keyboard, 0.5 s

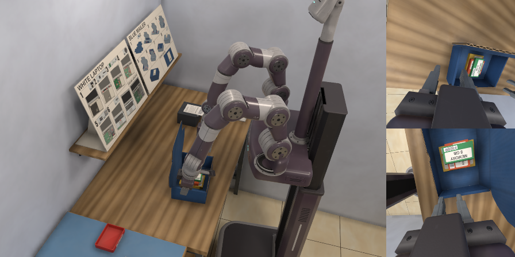R 114 1249 1413, -3 98 -18, -99 0 17, 30. L 19 1235 1150, -13 95 30, 15 -28 95, 50. Base. Camera 2174, 3 62 78, 100 -4 0

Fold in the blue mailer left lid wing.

R> d1 r1 L> d1 r1 x8 B -40 53 -0.1
